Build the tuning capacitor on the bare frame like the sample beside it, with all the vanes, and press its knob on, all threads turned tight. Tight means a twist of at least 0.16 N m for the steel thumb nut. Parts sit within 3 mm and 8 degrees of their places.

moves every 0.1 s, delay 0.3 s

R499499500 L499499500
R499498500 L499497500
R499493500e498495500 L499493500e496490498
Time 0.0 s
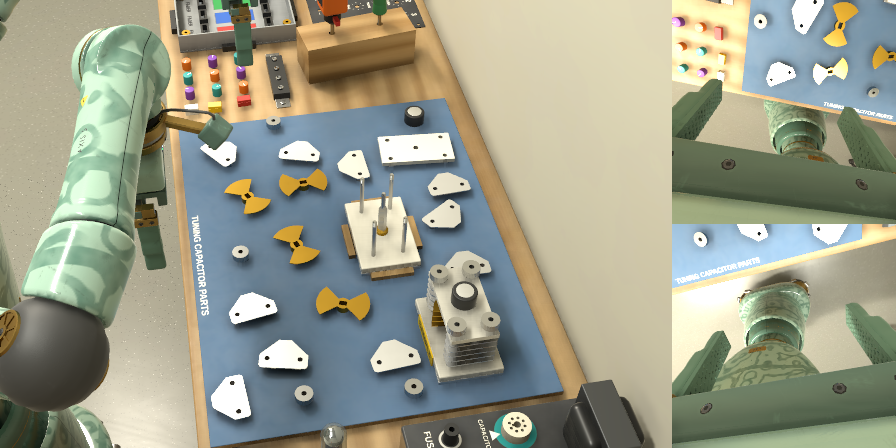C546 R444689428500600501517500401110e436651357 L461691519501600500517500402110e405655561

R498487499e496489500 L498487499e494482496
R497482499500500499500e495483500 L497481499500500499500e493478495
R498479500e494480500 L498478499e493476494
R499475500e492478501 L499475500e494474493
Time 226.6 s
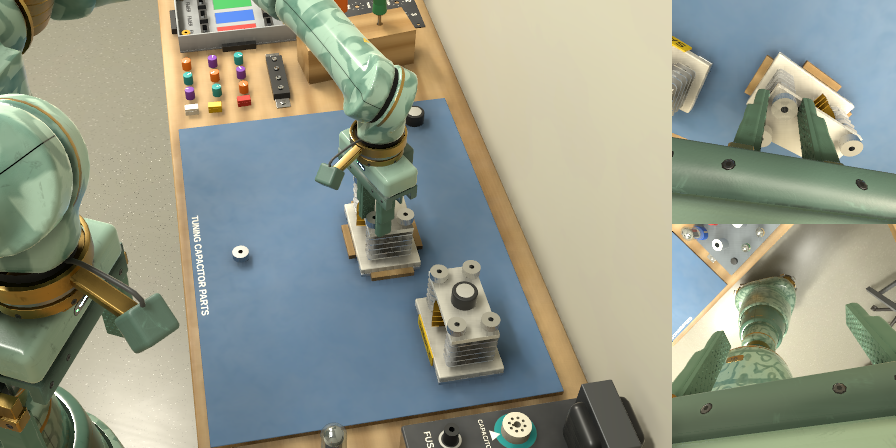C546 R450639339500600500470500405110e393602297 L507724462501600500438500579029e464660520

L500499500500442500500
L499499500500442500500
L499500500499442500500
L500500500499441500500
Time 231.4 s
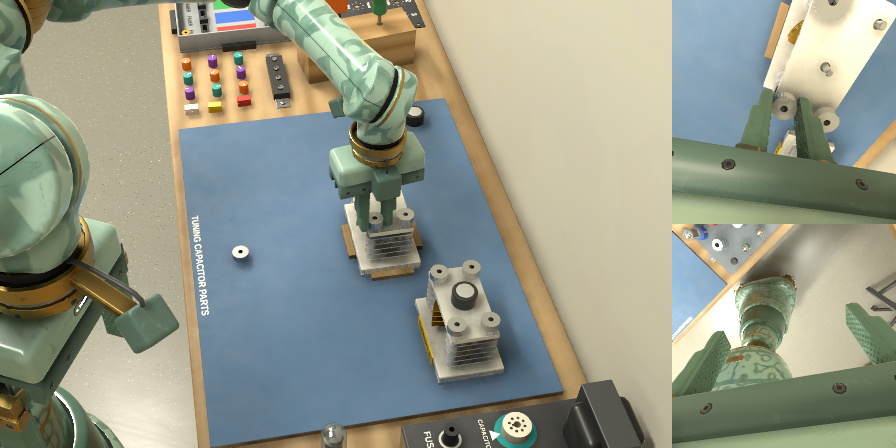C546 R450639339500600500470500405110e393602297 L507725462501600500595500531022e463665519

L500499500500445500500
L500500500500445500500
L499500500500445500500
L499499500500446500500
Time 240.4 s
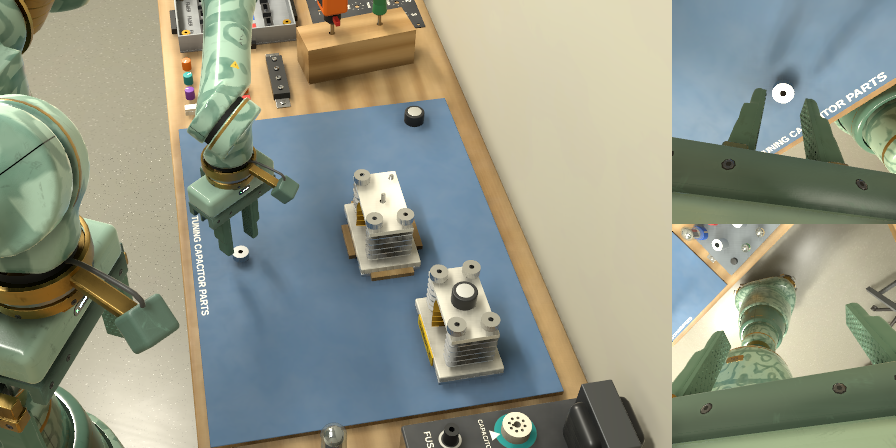C546 R450639339500600500470500405110e393602297 L461737464501600500431501427034e452660532

L500509501499500500500
L500504500
L500501500500500500466
hold
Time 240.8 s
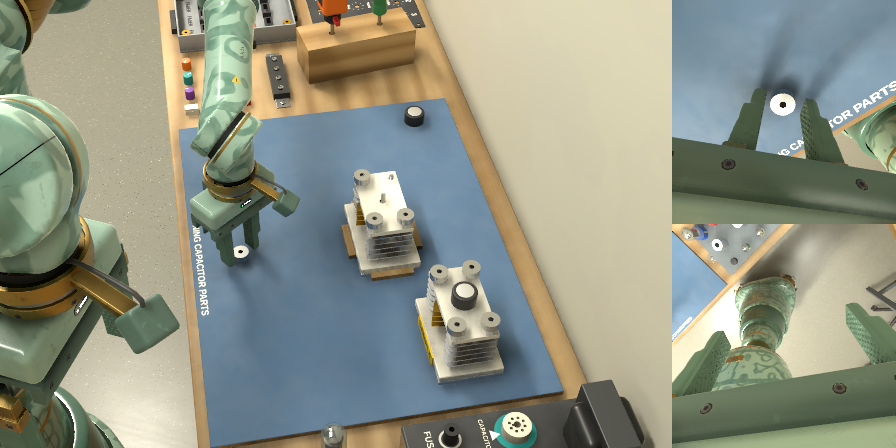C546 R450639339500600500470500405110e393602297 L461743464501600500431501427034e452663531

hold
hold
L499498500
L499491500
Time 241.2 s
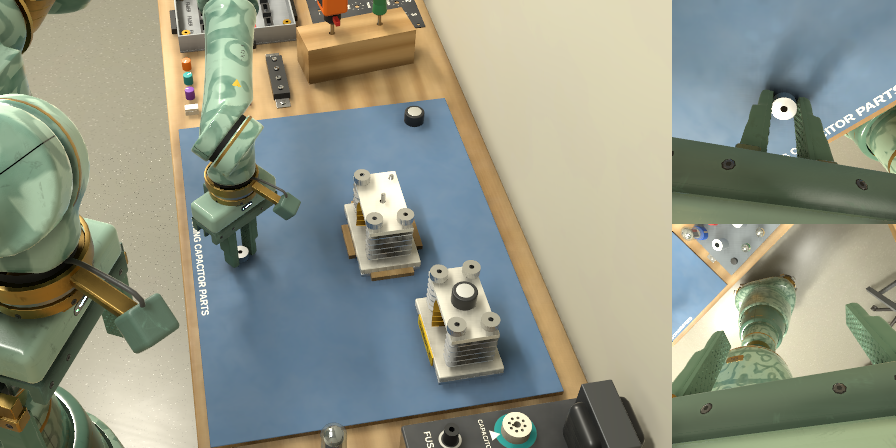C546 R450639339500600500470500405110e393602297 L461744464501600500431500427021e452663531

L501482501500499500500
L506468503500492500500
L514455507500483500500
L526454512500469500500
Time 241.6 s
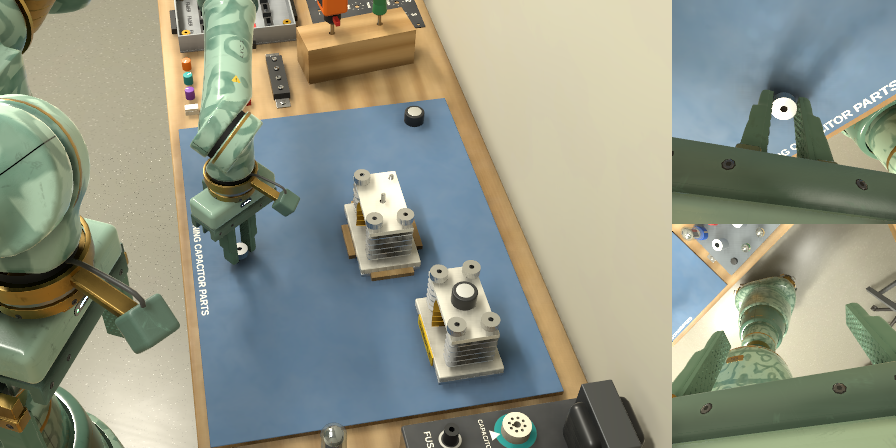C546 R450639339500600500470500405110e393602297 L461741464501600500431500427021e452663532

L536459516500456501500
L541473519500449501500
L542487520501447500500
L543495520501447499500e503493499
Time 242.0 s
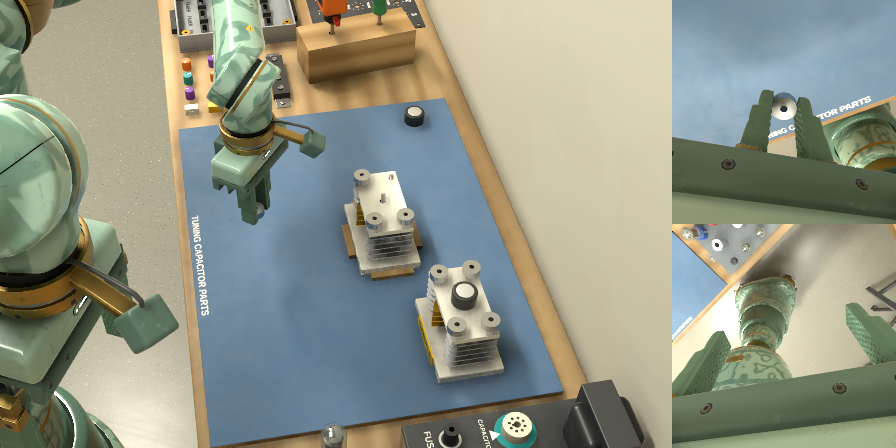C546 R450639339500600500470500405110e393602297 L470723468501600499462500408021e450654536

L543499520500447499500
L543500520500447499500
L543500520500447500500
L542500519500449499500
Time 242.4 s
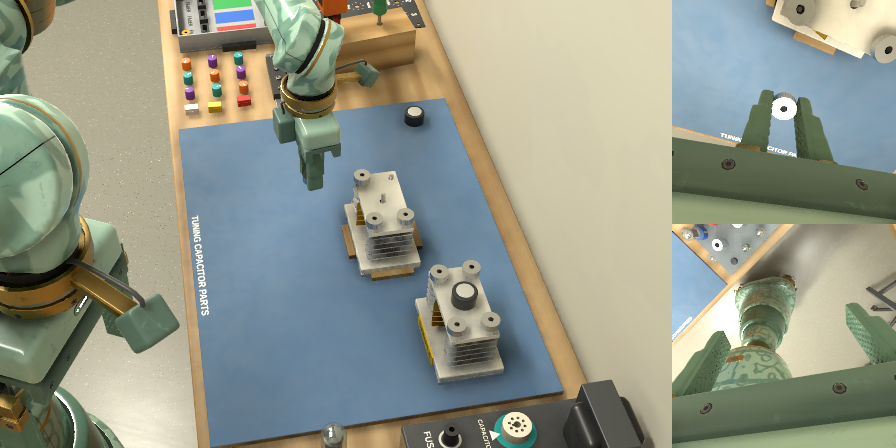C546 R450639339500600500470500405110e393602297 L488718477500600500541500409021e450649537

L538500518501452499500
L529500513501464499500
L518500508500477499500
L508499504500489499500
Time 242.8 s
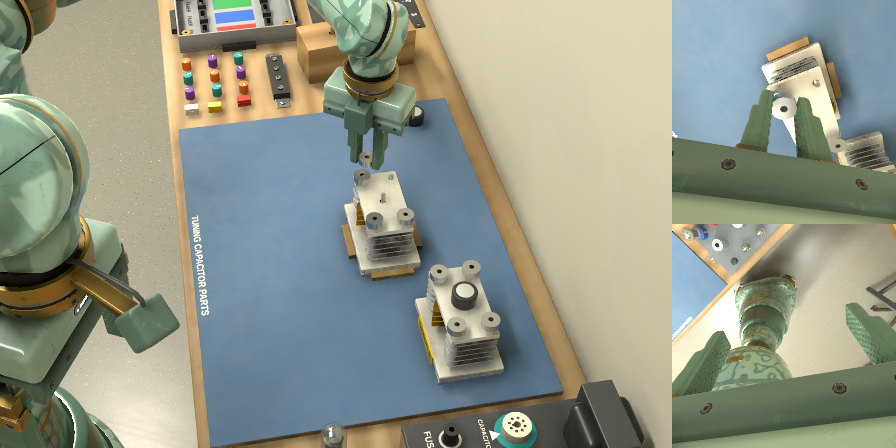C546 R450639339500600500470500405110e393602297 L507718485500600500594500466021e454649534

L502499501
hold
L499500500500500500500
hold
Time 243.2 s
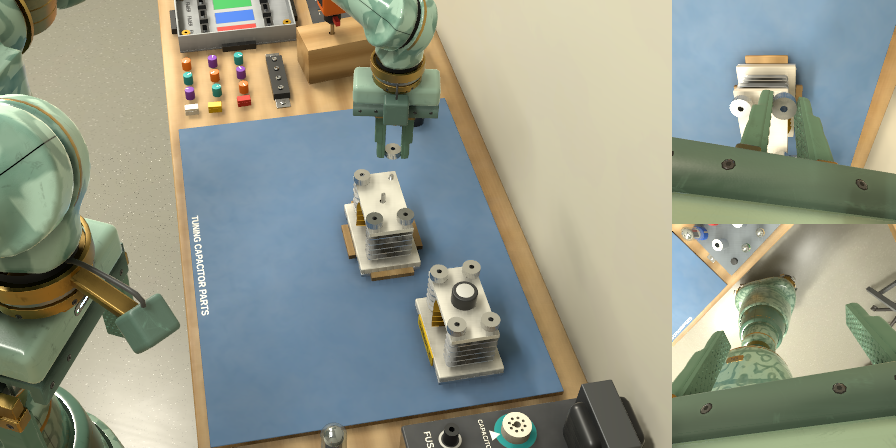C546 R450639339500600500470500405110e393602297 L514718489501600500600499495021e457649531

hold
L499501497
L499502493
L499506490
L499510490
L499511494
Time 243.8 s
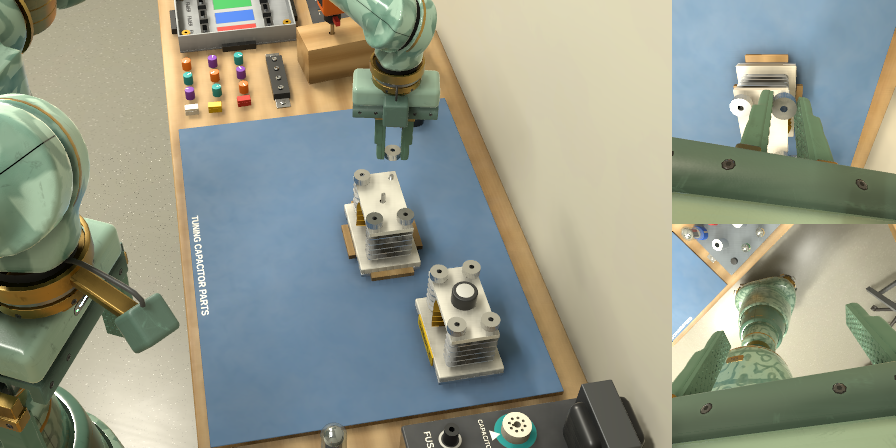C546 R450639339500600500470500405110e393602297 L514718488501600500600499495021e457649531

L500509498
L500505500
L499502500500502500500
L499500500500512500500
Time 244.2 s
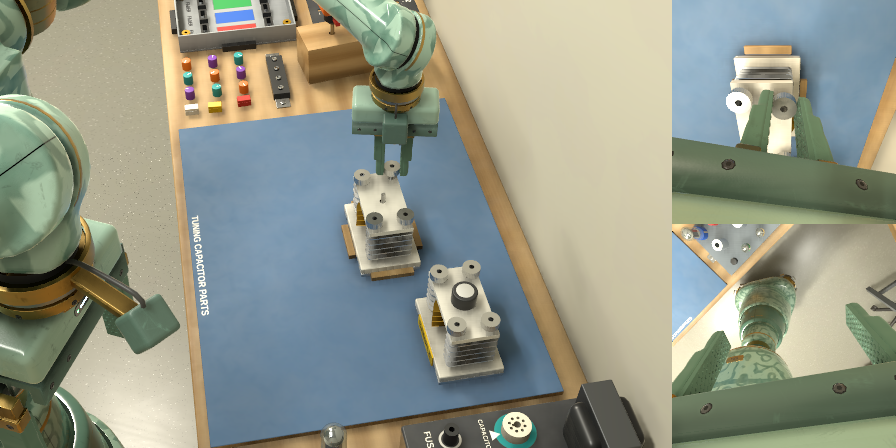C546 R450639338500600500470500405110e393602297 L514722484501600500600499495021e458651529

L499500500500525500500
L499500500500540500500
L500500500500551500500
L500500499500556500500e500500500
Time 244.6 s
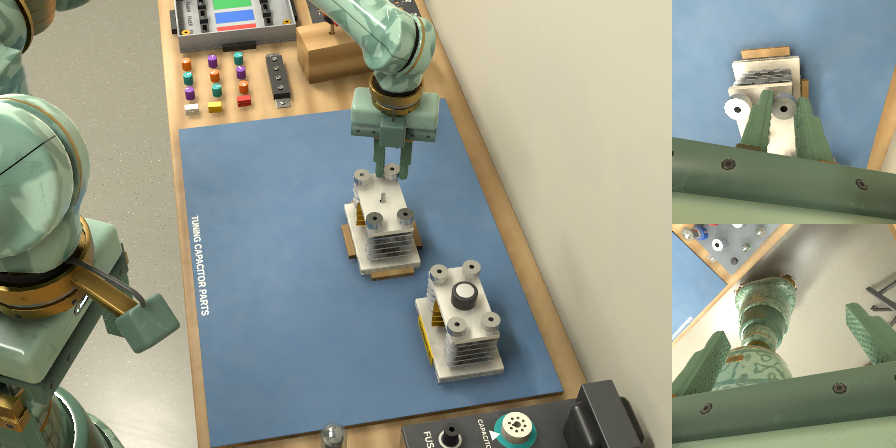C546 R450639339500600500470500405110e393602297 L514723484501600500599499487021e458652529

L500500500500557500500
L499500500500557500500
L499500500500557500500
L499500500500556500500
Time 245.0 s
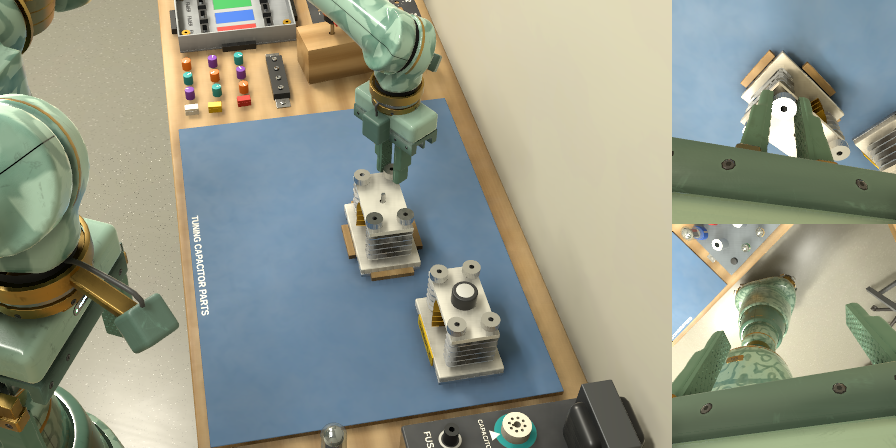C546 R450639339500600500470500405110e393602297 L514723484501600500558499418021e458653529

L499500500500557500500
L499500500500557500500
L499500500500557500500
L500500500500556500500
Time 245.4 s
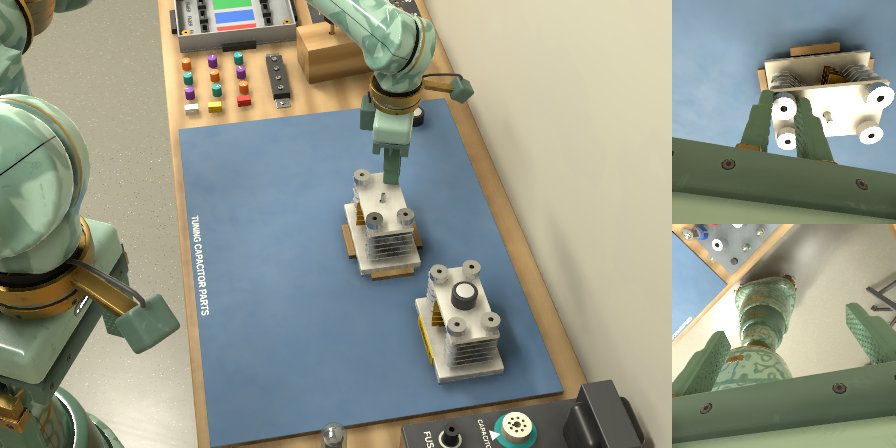C546 R450639339500600500470500405110e393602297 L514723484501600500475500403021e458654529

L500500500500557500500
L500501500500557500500e501499499
L500501500500556500500
L499501500500557500500
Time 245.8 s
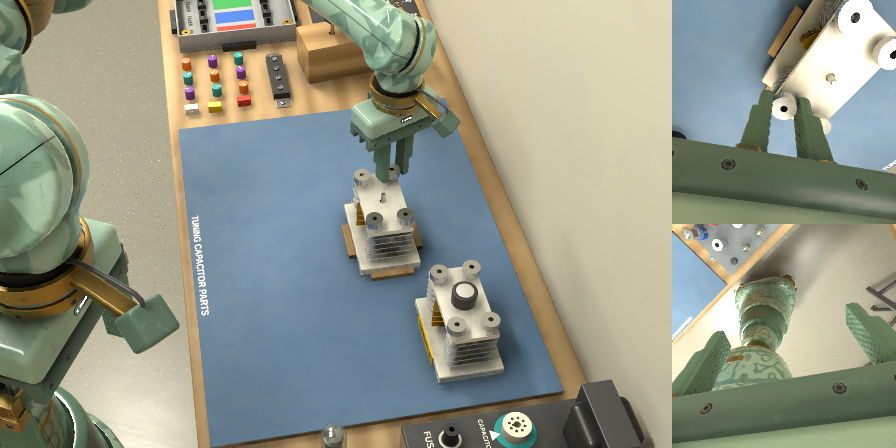C546 R450639339500600500470500405110e393602297 L514724484500600500410500457021e458656529

L499501500500557500500
L500501500500557500500
L500501500500557500500
L500501500500557500500
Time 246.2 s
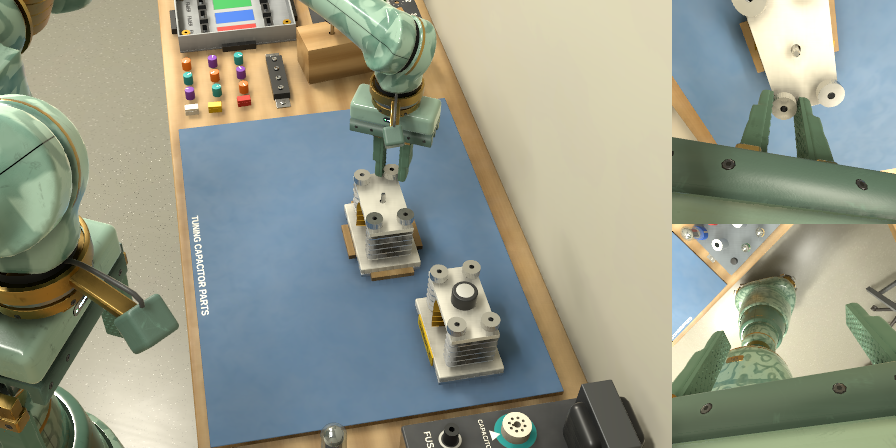C546 R450639338500600500470500405110e393602297 L514724484500600500409500541021e458656529

L500501500500557500500
L500501500500557500500
L500501500500557500500
L500501500500557500500
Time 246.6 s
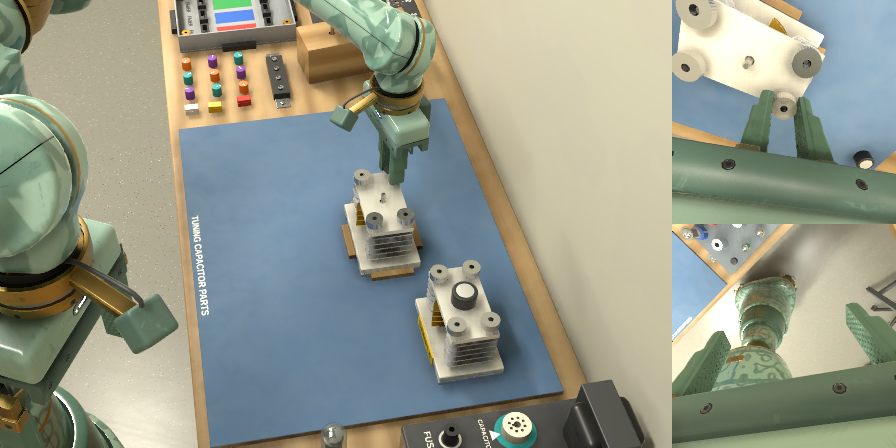C546 R450639338500600500470500405110e393602297 L514724484500600500473500596021e457658529

L500501500500555500500
L500501500500545500500
L500501499500532500500
L500501499500517500500
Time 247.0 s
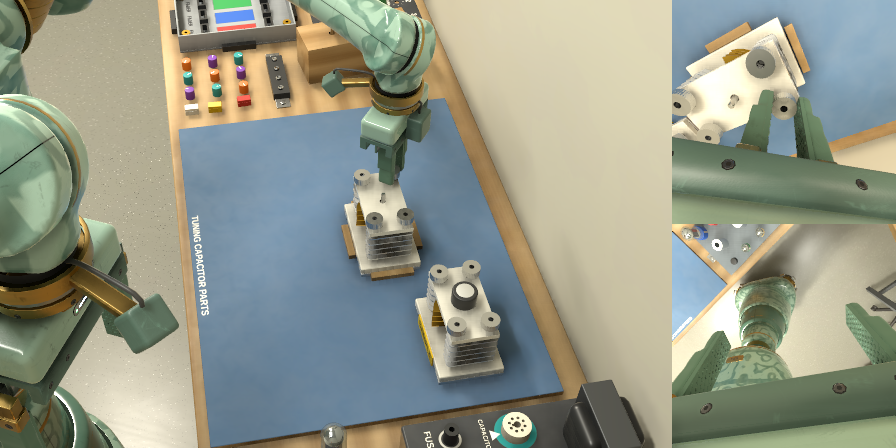C546 R450639339500600500470500405110e393602297 L514724484500600500556500583021e457660528

hold
hold
L500500500500500500500
hold
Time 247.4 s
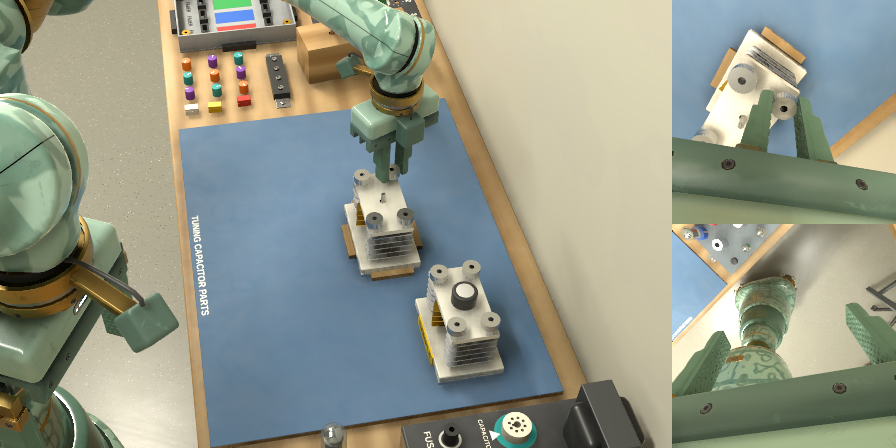C546 R450639339500600500470500405110e393602297 L514724484500600500584500554021e456661528

hold
hold
L500500500500500500500
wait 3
L500500500500498500510
L500500500500487500507
L500500499500474500500
L499500499500459500500
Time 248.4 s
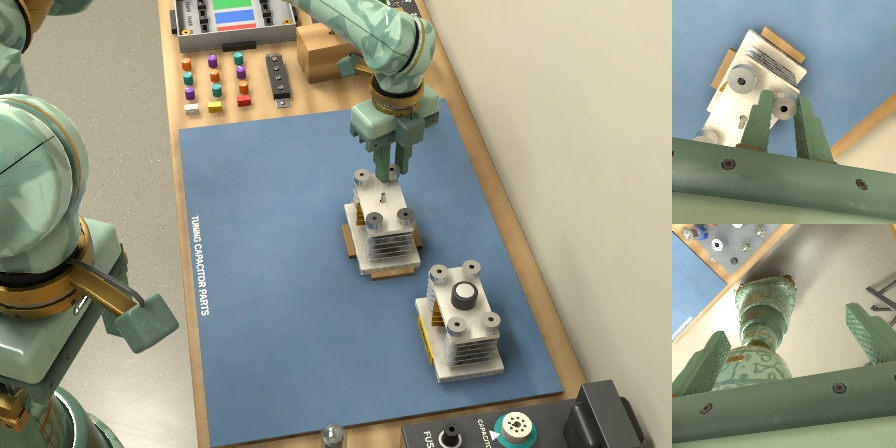C546 R450639339500600500470500405110e393602297 L514724484500600500584500554021e456661528

L499500500500448500500
L500499501500443500500
L500499500500441500500
L499500500501441500500
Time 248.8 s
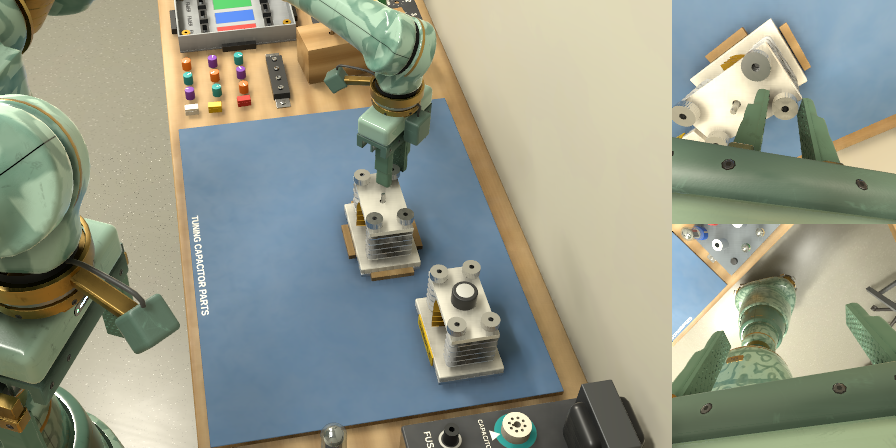C546 R450639338500600500470500405110e393602297 L513724484500600500549500587028e457660528

L499499500501442500500
L500499500500442500500
L500499500500442500500
L499500500500441500500
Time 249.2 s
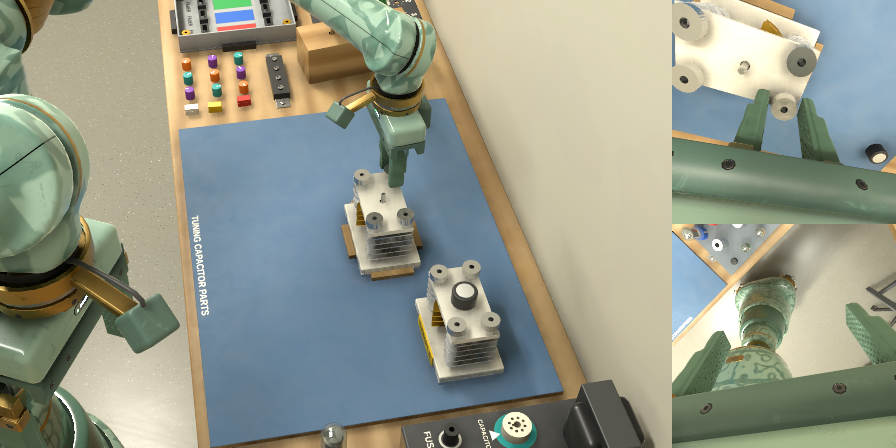C546 R450639339500600500470500405110e393602297 L513724484500600500463500593028e457659528

L499500500500441500500
L500499500500442500500
L500499500500442500500e502494500
L499500500500442500500
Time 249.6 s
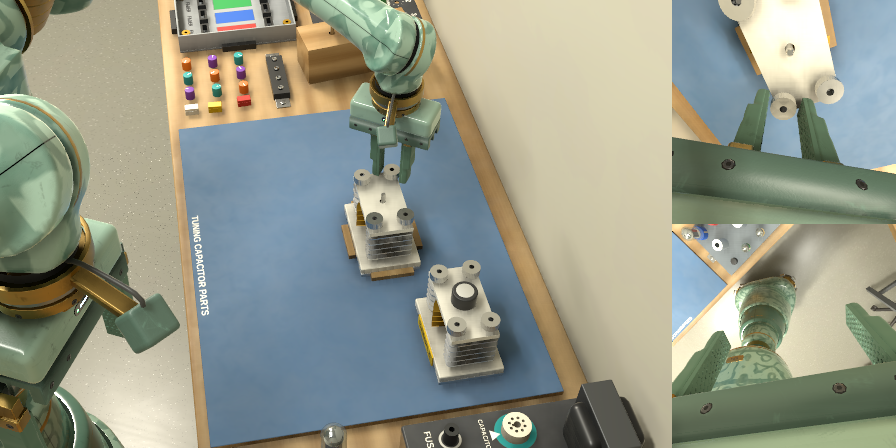C546 R450639339500600500470500405110e393602297 L513724484500600500404500529028e457658529

L499500500500442500500
L500499500500441500500
L500499500500442500500
L500499500500442500500
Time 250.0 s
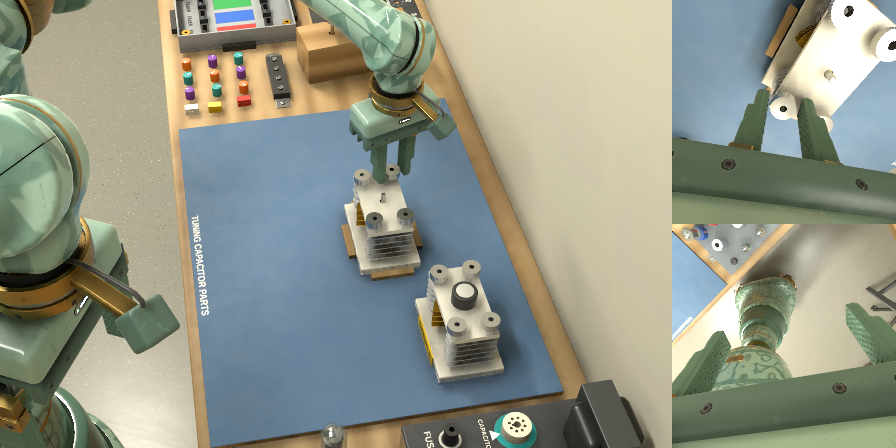C546 R450639338500600500470500405110e393602297 L513724484500600500417500444028e458656529

L500499500500441500500
L499500500500441500500
L499500500500442500500
L500499500500442500500
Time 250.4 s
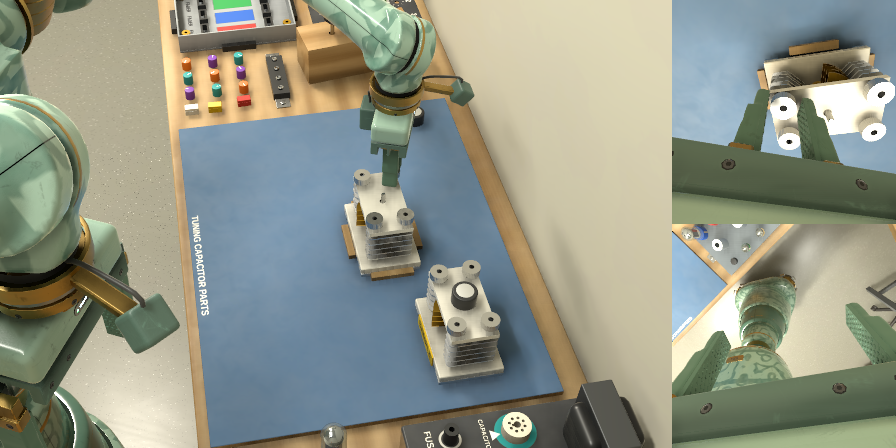C546 R450639339500600500470500405110e393602297 L514724484501600500492500400028e458655529

L500499500500444500500
L499499500500454499500e501495500
L499500500500469499489
L500500500500495500500
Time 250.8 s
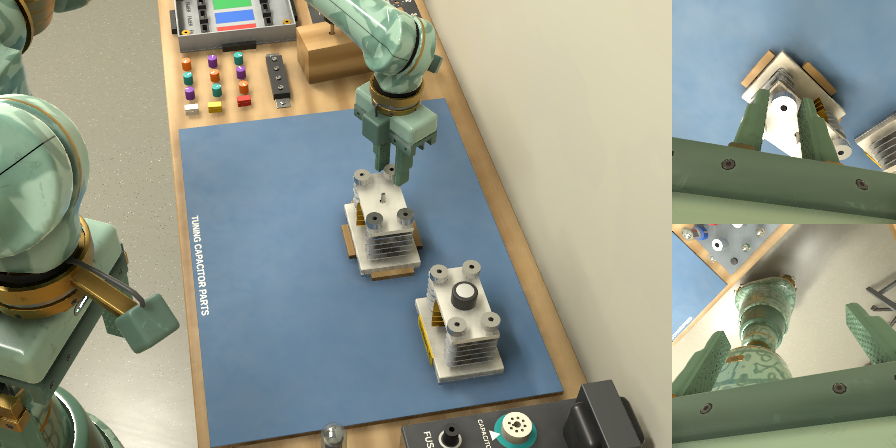C546 R450639339500600500470500405110e393602297 L514724484500600500573500431028e458654529

L500500500500520500500
L500500500500540500493
L500500500500553500500
L500500500500558500500
